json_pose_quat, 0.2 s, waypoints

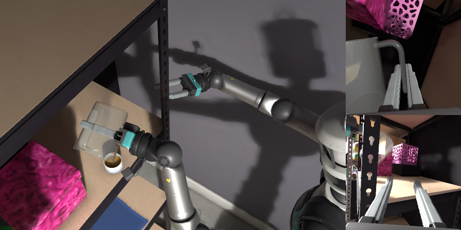R 636 -101 56, 48 85 21, 87 -50 1, 44. L 639 225 240, 98 21 3, -12 39 91, 9. Camera 141 567 1044, 33 -49 -80, -83 -56 0
{"right": {"position": [0.636, -0.101, 0.056], "rotation": [0.389, -0.541, -0.318, -0.674], "gripper": 0.044}, "left": {"position": [0.639, 0.225, 0.240], "rotation": [0.557, 0.313, 0.621, 0.453], "gripper": 0.009}}

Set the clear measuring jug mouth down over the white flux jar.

{"left": {"position": [0.619, 0.253, 0.222], "rotation": [0.607, 0.188, 0.665, 0.392], "gripper": 0.000}}
